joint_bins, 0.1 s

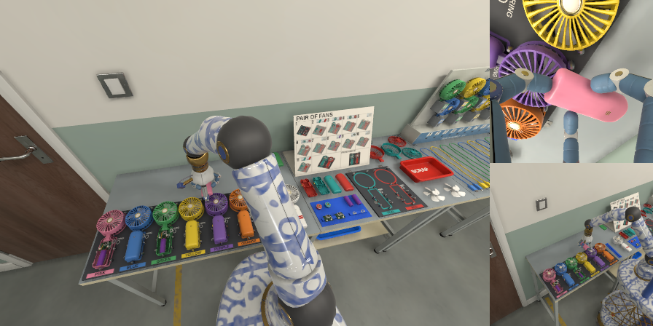R joints -21 36 4 96 -4 48 27, 513 197 78, 1 -1 -100, 100 -1 1, 47, tips 0 -31 134, 28 15 133, -28 15 133. Torso joints 504. Base. Camera 19 134 730, 68 -14 -72, -20 -98 0

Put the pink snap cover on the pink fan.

118 128 128 127 128 128 138 58 128 128 128 128 128 128 128 128 128 128 128 128 128
